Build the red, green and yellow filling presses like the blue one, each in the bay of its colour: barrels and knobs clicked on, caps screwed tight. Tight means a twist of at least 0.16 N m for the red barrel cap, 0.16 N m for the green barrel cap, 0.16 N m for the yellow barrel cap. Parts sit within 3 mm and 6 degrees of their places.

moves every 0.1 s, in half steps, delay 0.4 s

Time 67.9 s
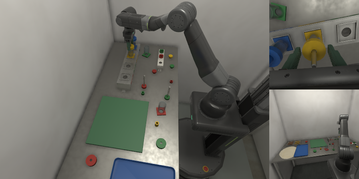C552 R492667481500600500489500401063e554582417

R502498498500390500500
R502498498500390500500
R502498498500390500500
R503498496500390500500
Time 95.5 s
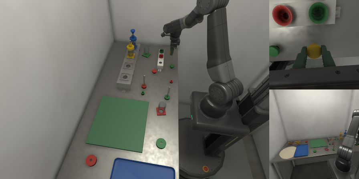C552 R571687495500600501514499599032e588568427

R386442477
R386444477
R386444477
R386444477500502502500
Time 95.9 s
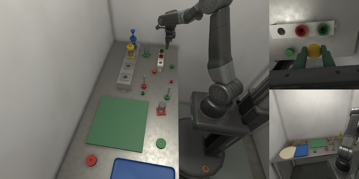C552 R554675492501600501514499599032e583566419

R386444477
R388442477
R390444478
R398448479
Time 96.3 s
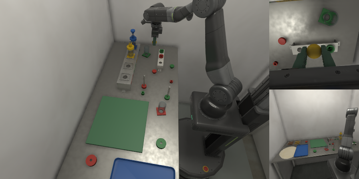C552 R529662488501600501515499599032e574568415

R412456482
R436466484
R459478488
R483488495
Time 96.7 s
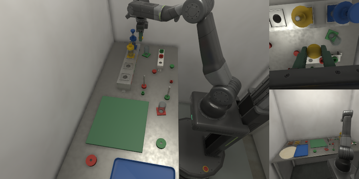C552 R505651483500600501516499599032e563574414

hold
hold
hold
R503516496
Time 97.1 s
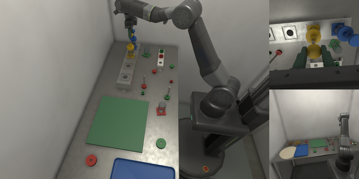C552 R492644481500600501516499599032e557578414

R503532496
R502530498
R502520498
R503514496
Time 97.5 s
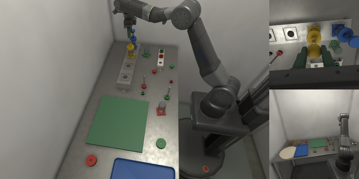C552 R492646481500600501516499599032e557578414

R503516496
R500518498
R500520498
R500526498
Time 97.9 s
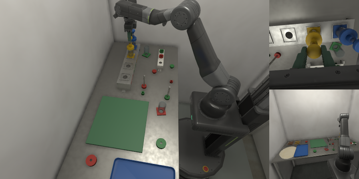C552 R492651481500600500516500599032e556579415

R500534498
R500536498
R500534498
R500526498
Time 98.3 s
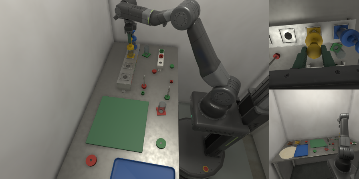C552 R492653481499600501516499599032e556579415

R500518498
R500508498
R500500498
hold
hold
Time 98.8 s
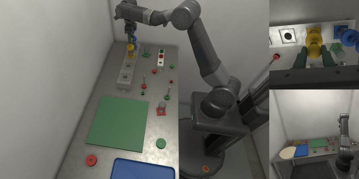C552 R492653481499600501516499599032e556579415

hold
R502498498500502500518
hold
hold
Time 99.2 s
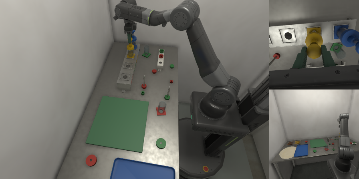C552 R492653481500600500516500599032e556579415

hold
hold
hold
R501490496
R501476496
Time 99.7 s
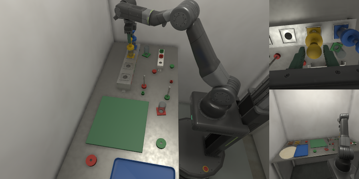C552 R492653481500600500517500599050e556579415

R504462491
R510452478
R517454463500498500514
R524470448
R528486436500498500500
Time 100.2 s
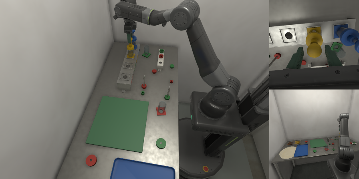C552 R492650481500600500517500599050e557578414

R532496429500498500500
R536508415500496500500
R543520402500494500500
R546528393500494500500
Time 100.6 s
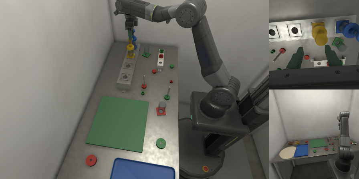C552 R496643472500600500516500599051e563570407

R547534391500494500500
R547540391498494500500
R547540391498494500500
R547540391500494500500
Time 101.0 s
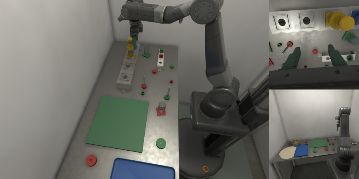C552 R504646453500600501513499599064e574560394

R547540391500492500500
R548540393498492500500
R546538393498494500500
R546540393498494500500
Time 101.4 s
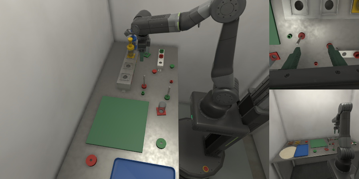C552 R513655429500600500508500600064e585554383

R546540393500494500500
R546540393500494500500
R546540393498494500500
R543538400498496500500
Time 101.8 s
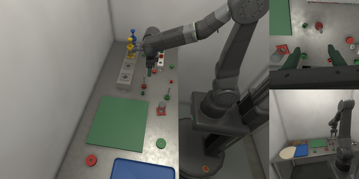C552 R523663406500600500503500600064e594551375

R539534410498496500500
R530526428
R519516451
R509510473
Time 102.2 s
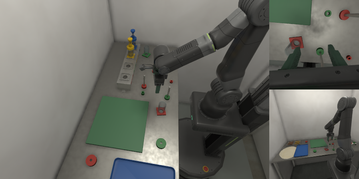C552 R535674380500600501498499600064e599550370

R504504489
hold
hold
hold
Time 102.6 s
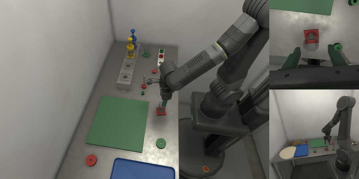C552 R539678369500600501497499600064e600550367

hold
R500500502
R499500504
hold
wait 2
